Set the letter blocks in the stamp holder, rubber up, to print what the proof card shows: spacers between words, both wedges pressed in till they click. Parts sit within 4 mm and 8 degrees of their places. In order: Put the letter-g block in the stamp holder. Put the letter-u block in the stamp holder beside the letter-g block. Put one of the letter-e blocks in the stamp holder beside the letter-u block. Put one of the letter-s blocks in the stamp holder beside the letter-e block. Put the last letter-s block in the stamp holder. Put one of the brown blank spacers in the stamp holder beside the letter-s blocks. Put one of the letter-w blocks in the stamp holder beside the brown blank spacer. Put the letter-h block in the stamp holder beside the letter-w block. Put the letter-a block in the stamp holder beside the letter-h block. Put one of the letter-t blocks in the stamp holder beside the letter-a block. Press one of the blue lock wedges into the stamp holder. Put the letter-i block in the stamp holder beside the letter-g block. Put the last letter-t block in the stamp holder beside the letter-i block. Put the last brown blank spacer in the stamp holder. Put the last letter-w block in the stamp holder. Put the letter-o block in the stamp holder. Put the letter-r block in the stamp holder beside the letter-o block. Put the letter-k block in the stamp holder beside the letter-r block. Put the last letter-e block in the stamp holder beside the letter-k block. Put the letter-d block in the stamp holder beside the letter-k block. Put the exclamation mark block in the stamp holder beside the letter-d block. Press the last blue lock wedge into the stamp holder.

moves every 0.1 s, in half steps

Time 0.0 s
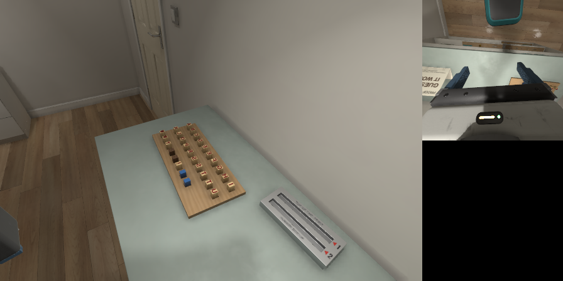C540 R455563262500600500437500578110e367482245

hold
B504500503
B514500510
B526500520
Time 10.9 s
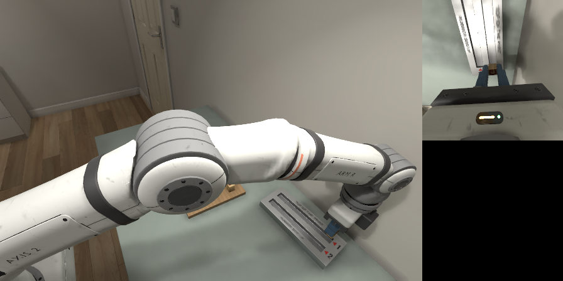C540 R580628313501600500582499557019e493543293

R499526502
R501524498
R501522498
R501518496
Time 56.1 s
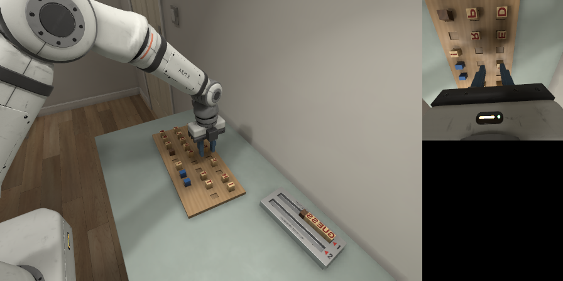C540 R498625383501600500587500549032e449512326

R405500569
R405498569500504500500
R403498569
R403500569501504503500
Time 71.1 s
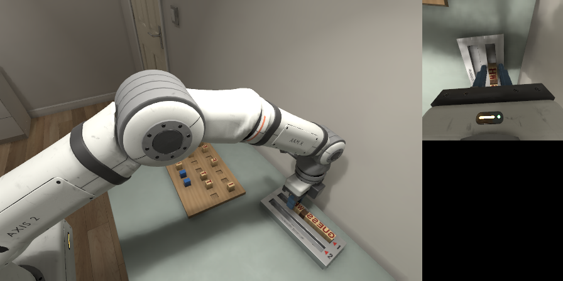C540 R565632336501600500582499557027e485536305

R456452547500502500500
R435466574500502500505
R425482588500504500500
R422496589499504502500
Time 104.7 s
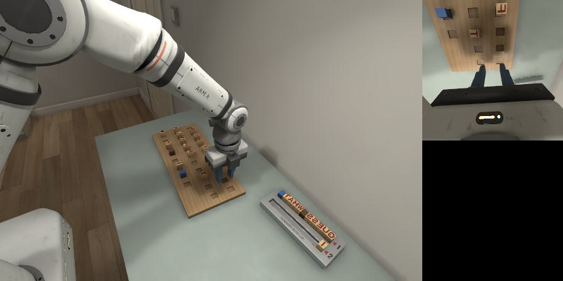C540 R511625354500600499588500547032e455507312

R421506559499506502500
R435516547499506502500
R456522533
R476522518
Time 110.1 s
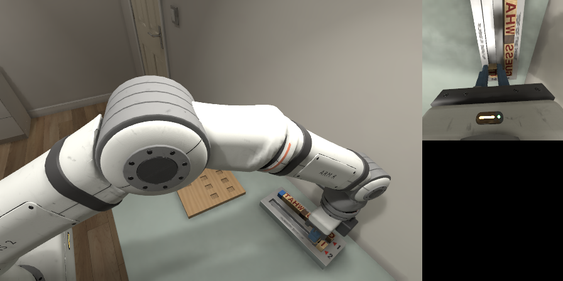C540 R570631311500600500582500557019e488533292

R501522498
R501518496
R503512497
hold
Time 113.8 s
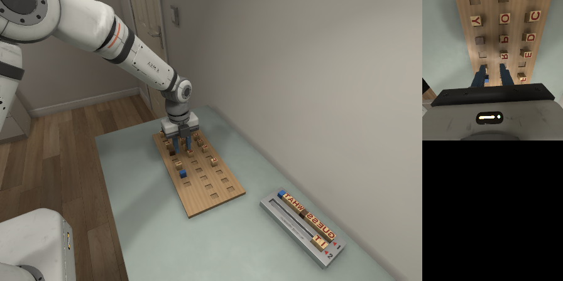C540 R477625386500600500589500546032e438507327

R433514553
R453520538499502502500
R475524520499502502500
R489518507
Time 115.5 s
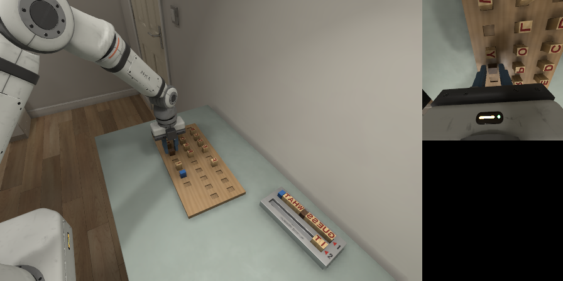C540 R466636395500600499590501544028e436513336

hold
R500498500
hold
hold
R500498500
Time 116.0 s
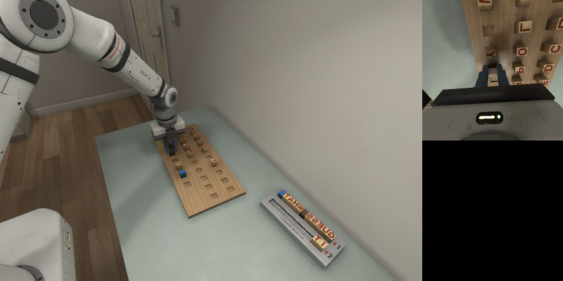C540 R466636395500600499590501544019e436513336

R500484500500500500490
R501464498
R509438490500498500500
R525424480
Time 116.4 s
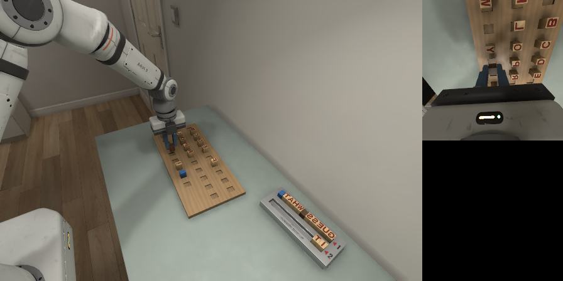C540 R468628394500600499590501544019e435510333

R552438460500496500500
R575466441500496500500
R588488431500496500500
R593496430
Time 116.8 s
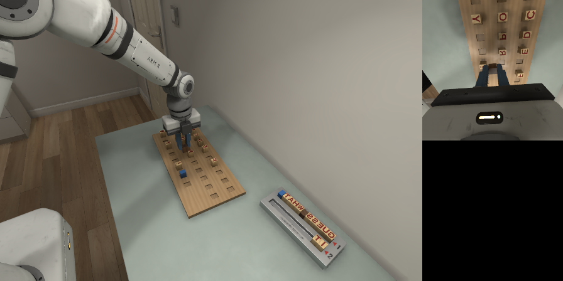C540 R482621382499600500588501547019e439505324

R593498430499496497500
R593500428499496497500
R591500428
R591500428500496500500
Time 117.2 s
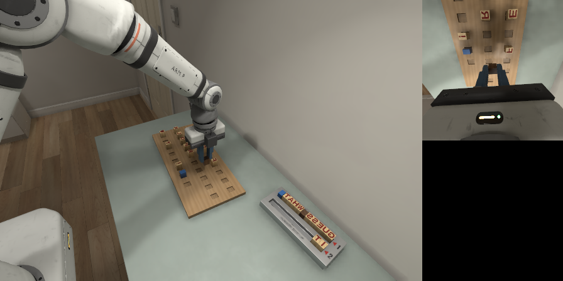C540 R501621367500600500587500548019e447505317

R591500428
R591500428501496498500
R593500430499496497500
R593500430
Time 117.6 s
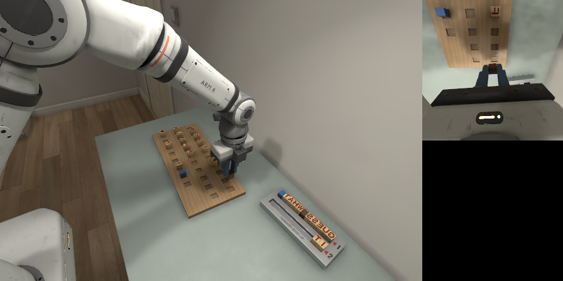C540 R520621353500600500586500551019e456507311

R593500430498498499500
R591500428500496500500
R591500428501496498500
R591500428501496498500
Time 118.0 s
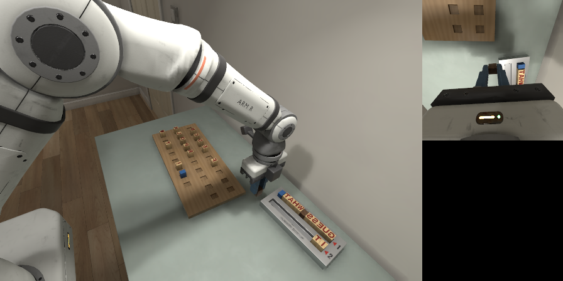C540 R538621338500600500585500553019e466512304

R591498430
R591500430498496499500
R591500430
R588504431501496498500
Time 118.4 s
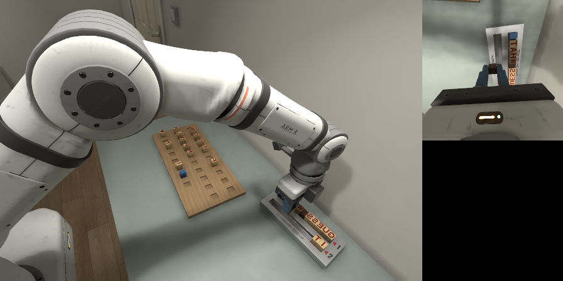C540 R557621323500600500583500555019e477520298

R577510440
R560518454501496498500
R535522473
R517522486
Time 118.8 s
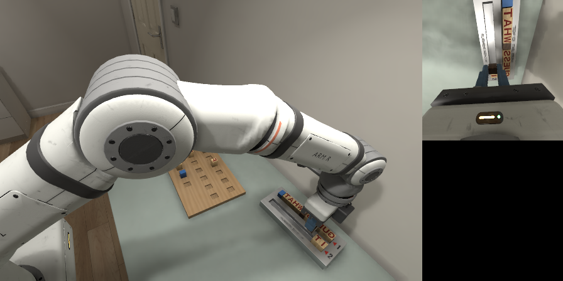C540 R567625315501600500582499557019e484528293

R506512495
hold
hold
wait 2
R498514499
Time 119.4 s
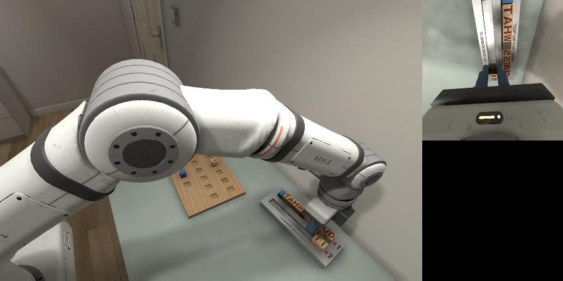C540 R568626315501600500582499557019e485529293

R498526499
R498532499
R500526500
R500524500
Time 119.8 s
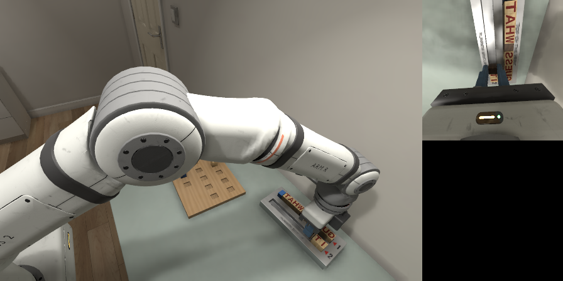C540 R568631314501600500582499557019e486531294

R501522498
R501518496
R501512496
hold
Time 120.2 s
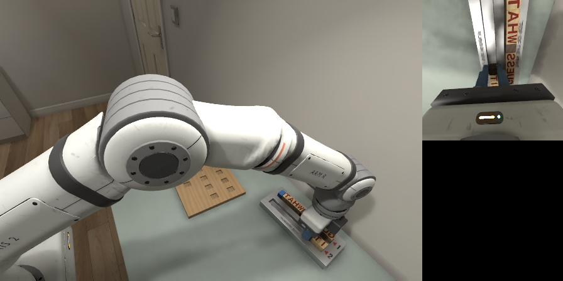C540 R568635314501600500582499557019e488533294

R501502498
hold
hold
R500500500500500500510
R500500500500500500504
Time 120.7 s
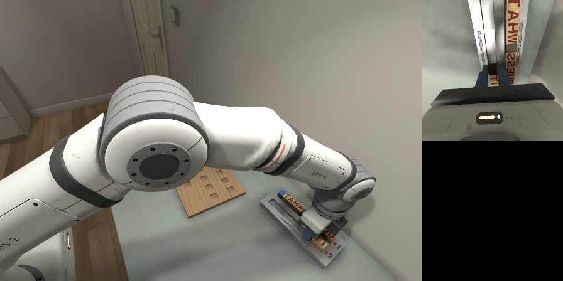C540 R568635314501600500582499557024e488533294

hold
hold
hold
hold
R500496500500500500504
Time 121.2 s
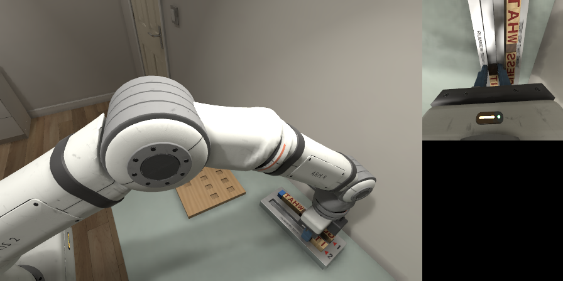C540 R568635314501600500582499557023e488533294

R498478499
R494460506
R471450527500502500500
R444454552500502500505
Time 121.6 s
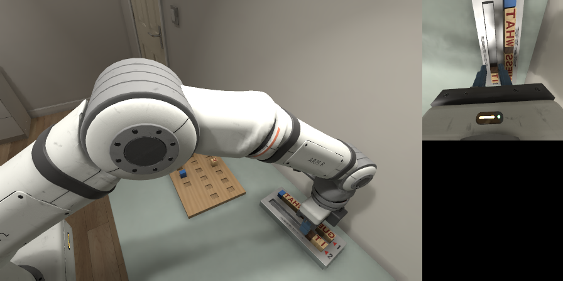C540 R564628317501600500583499556031e485529294

R424470569500502500500
R418488575499502502500
R416500576499504502500
R415500578
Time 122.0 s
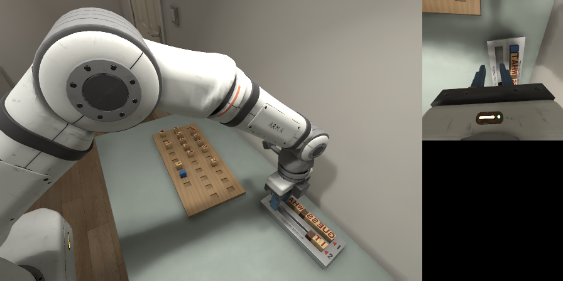C540 R548626333501600500584499554032e475520301

R413498578500504500500
R416498576
R416500576499502502500
R416500576499502502500
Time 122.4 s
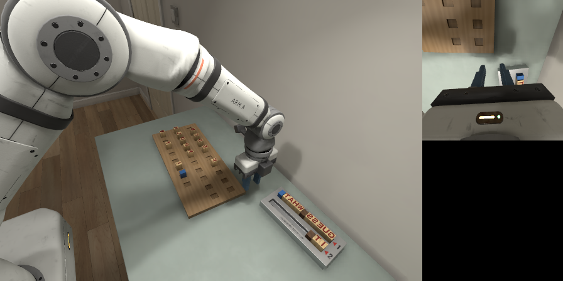C540 R531625349501600499585500553032e466514309

R415500578502504501500
R415500578502504501500
R416500576
R416498576499502502500
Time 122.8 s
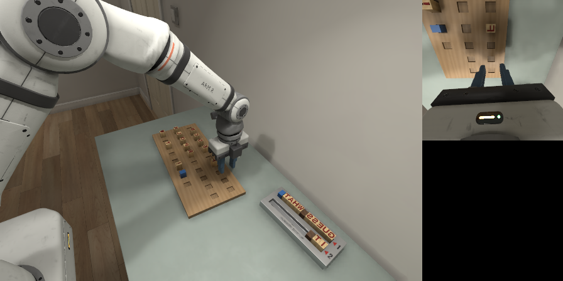C540 R514625365501600500586500551032e458511316

R416498576500504500500
R415500578
R415500578502502501500
R416500576501502503500
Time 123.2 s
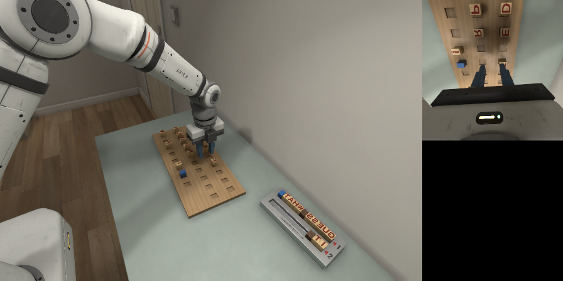C540 R497625381501600500587499549032e449511324

R416500576501504503500
R416500576
R415500578500502500500
R415498578500504500500
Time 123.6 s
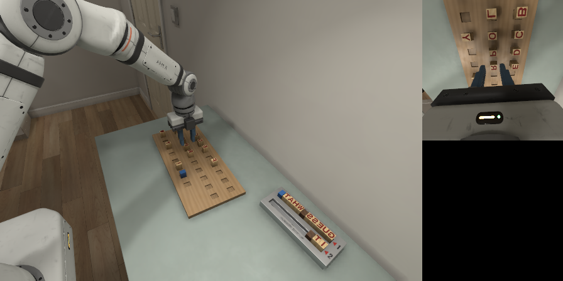C540 R480625397501600499588500547032e441512332

R416498576
R416500576
R416502576501502503500
R419504573501504503500
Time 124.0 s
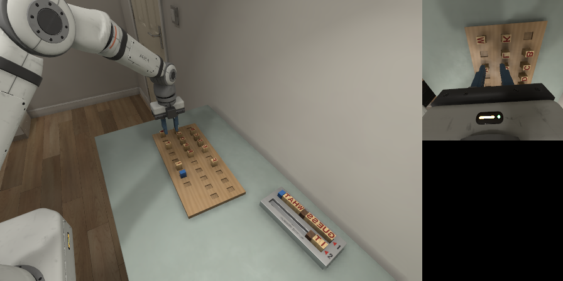C540 R463626413500600499589500546032e433516340

R431510562
R445518550500502500500
R465524531500502500500
R485522514
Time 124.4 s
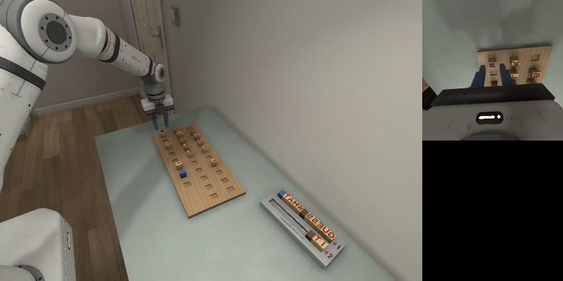C540 R453629422500600499590500544032e428521347

R497512503
hold
hold
R500500500
R500502500
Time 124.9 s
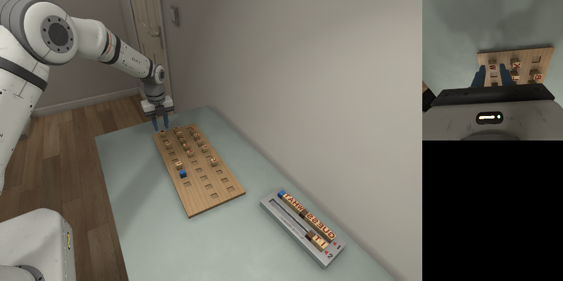C540 R453630422500600499590500544032e428522348

R500512500
R500524500500500500496
R500530500
R500526500
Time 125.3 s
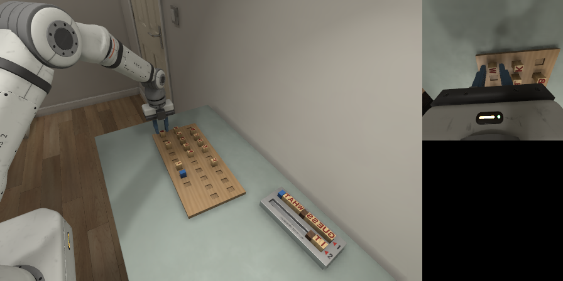C540 R453635422500600499590501544028e429524349

R500514500
hold
hold
R501500498500500500484
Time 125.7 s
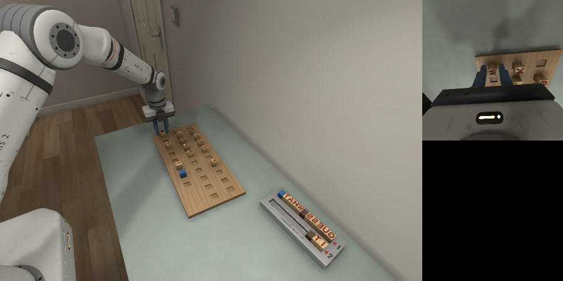C540 R453636422500600499590500544023e429525350

hold
hold
hold
R500490500
R500474500500500500490
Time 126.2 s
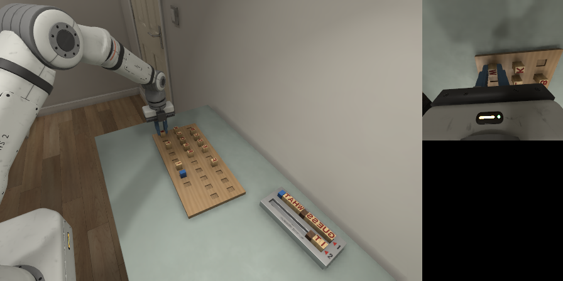C540 R453636422500600499590500544019e429525349

R504450495
R514428488500498500500
R535428469
R561452446500498500500
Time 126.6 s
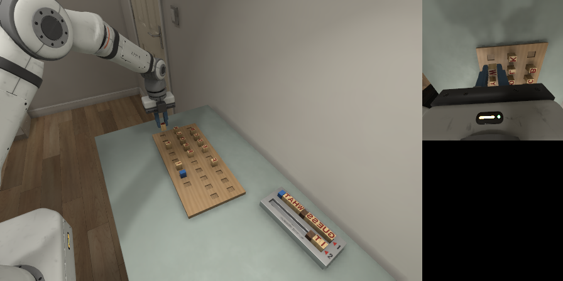C540 R456624419500600500589500545019e429518344

R579480428500496500500
R585494422
R585498422498496499500
R585498422
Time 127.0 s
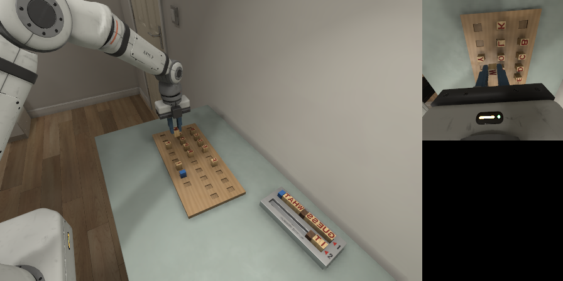C540 R473621404500600500588500547019e436512335

R587500422
R587500422501498498500
R587500422501496498500
R587498422
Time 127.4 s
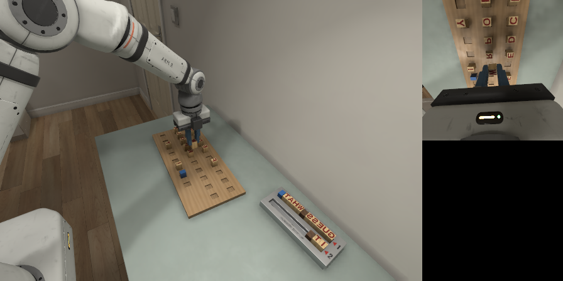C540 R490621388500600500587500549019e444510327

R587498422498498499500
R587500422498496499500
R585500422
R585500422501496498500
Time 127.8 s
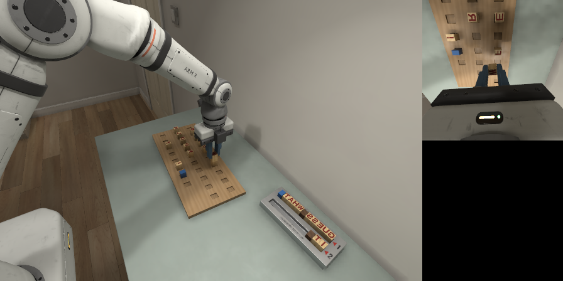C540 R508621372500600500586500551019e452509319

R587498422
R587498422
R587500422498498499500
R585500422498496499500
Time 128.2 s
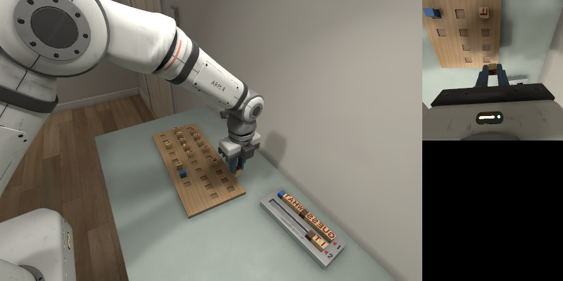C540 R525621355500600500585500552019e461511312

R585500422500496500500
R585500422
R585500422500498500500
R587500422499496497500
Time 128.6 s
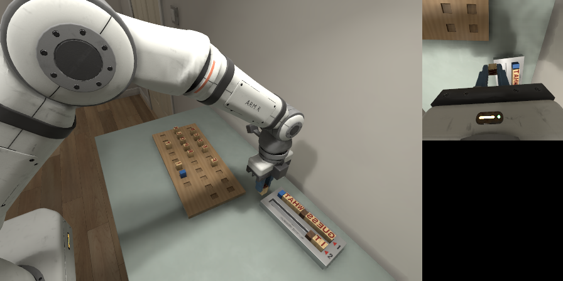C540 R542621339500600500584500554019e470516304

R587500422
R584500424501496498500
R576506429
R564514440500498500500
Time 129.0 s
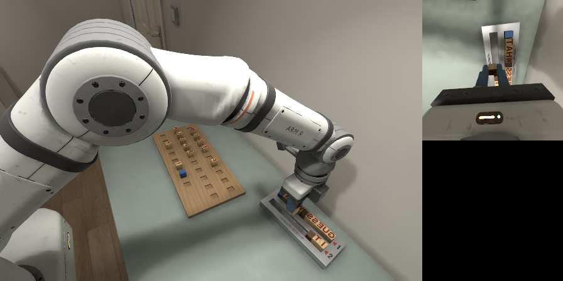C540 R559621324500600501583499556019e479523297

R546522460498498499500
R525524479
R509518492
hold
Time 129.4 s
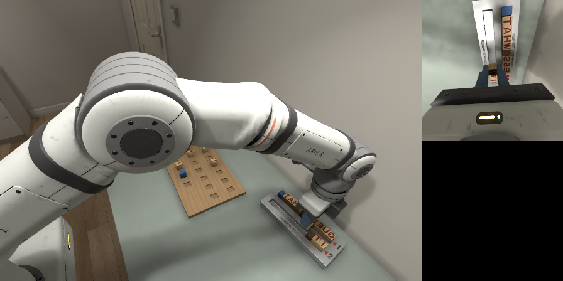C540 R566626318501600500582500557019e484528295

hold
hold
R500512500
R500526500
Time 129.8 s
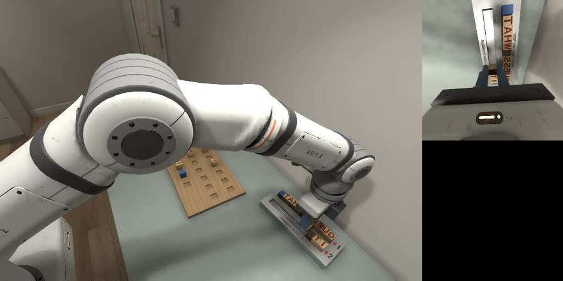C540 R565628318501600500582500557019e484529295

R500532500
R500526500
R499522497
R501522498
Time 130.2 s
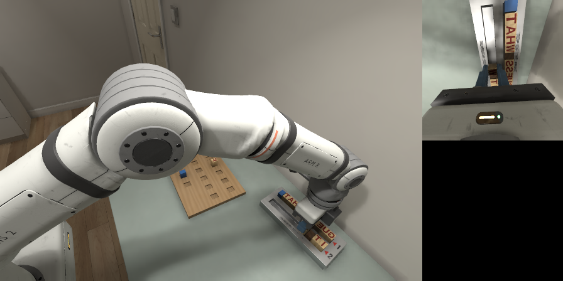C540 R565633318501600500582500557019e486531296

R503518497
R503512497
hold
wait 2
R500502500500500500510
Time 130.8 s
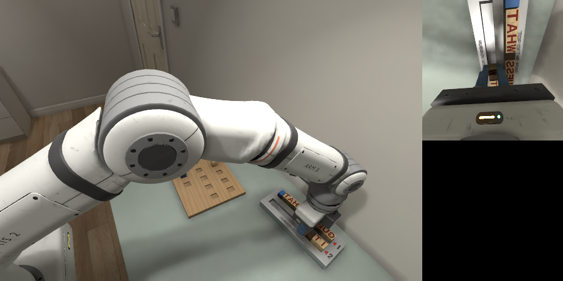C540 R566635317501600500582500557019e487533296

R500502500500500500504
hold
hold
R498486499
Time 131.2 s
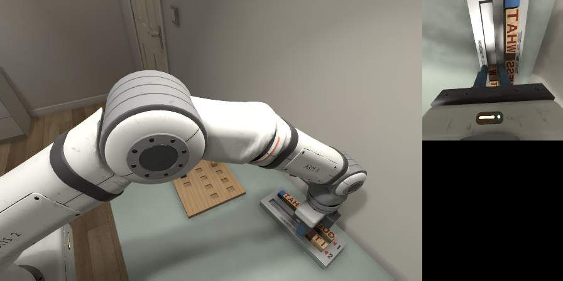C540 R566636317501600500582500557023e487533296

R497464501500500500504
R482450517
R455450545500502500500
R430464570500504500505
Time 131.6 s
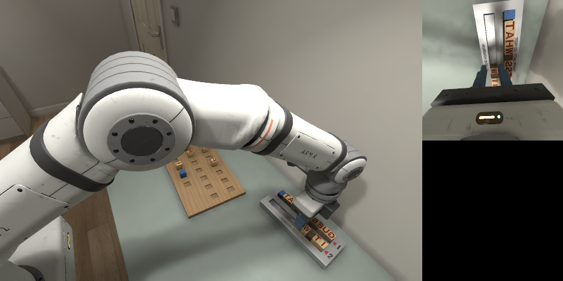C540 R562628321501600500583500556027e482527297

R418482583500504500500
R415496585500504500500
R415500585
R415498585500504500500
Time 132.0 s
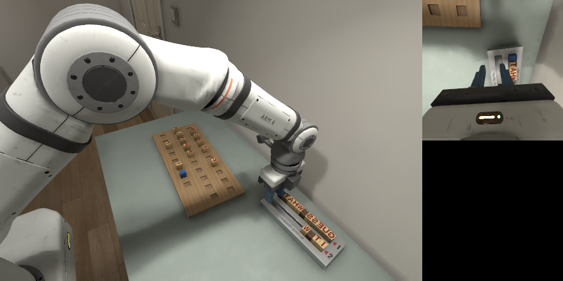C540 R545625338501600500584499554032e473519305

R415498585501504503500
R415500585501504503500
R415500585
R415500587500504500500
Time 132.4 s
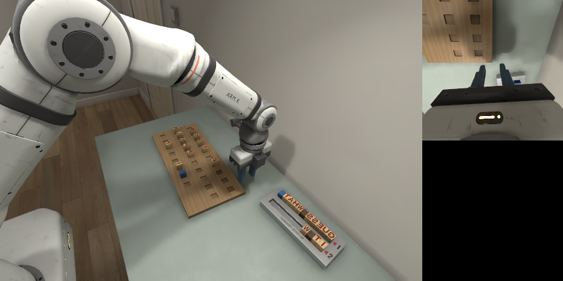C540 R528625356501600500585500552032e464515313

R415500585
R415500585500504500500
R415498585501504503500
R415498587501504503500
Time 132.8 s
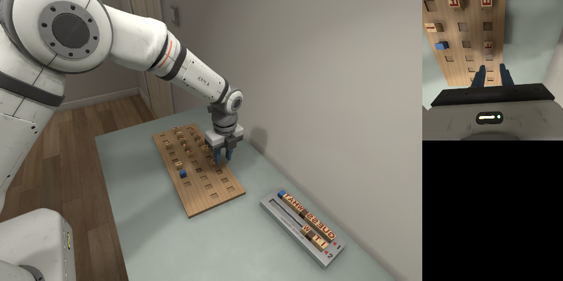C540 R511625374501600499587500549032e455513322

R415500585502504501500
R415500585500504500500
R413500584500504500500
R415500585
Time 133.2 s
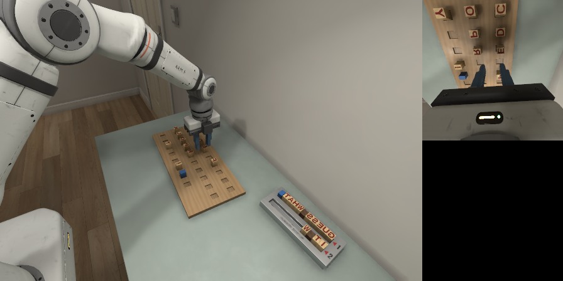C540 R494625391501600499588500547032e447514330

R415500585501504503500
R423504579501504503500
R434516565500504500500
R452522546500502500500
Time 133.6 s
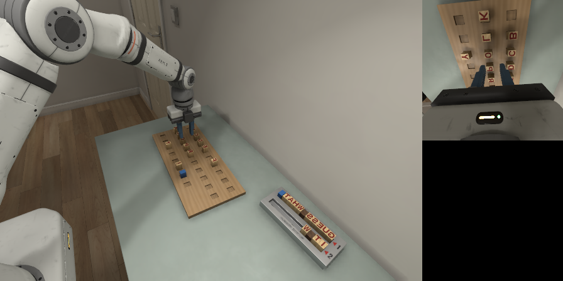C540 R479627407500600499590500545032e440518339

R473524525
R491518510
hold
hold
